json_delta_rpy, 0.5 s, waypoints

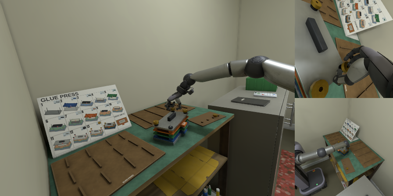R 659 -143 93, 0 0 -100, 76 65 0, 18, tips 14 18 91, 14 61 91, 5 37 62, -8 34 56. Base. Camera 156 427 366, 77 -59 -24, -62 -78 -10

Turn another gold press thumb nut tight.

{"arm": {"position": {"x": 14.8, "y": 5.4, "z": -0.3}, "rotation": {"roll": 0.2, "pitch": 0.1, "yaw": 0.0}, "thumb": {"thumb_x": -0.8, "thumb_y": 0.1, "thumb_z": -0.3}, "index": {"index_x": 0.2, "index_y": 0.6, "index_z": -0.3}, "middle": {"middle_x": 0.0, "middle_y": 0.0, "middle_z": -0.6}, "ring": {"ring_x": 0.0, "ring_y": 0.0, "ring_z": 0.1}}, "base": {"forward": 0.1, "left": 0.0, "turn_left": -0.1}}
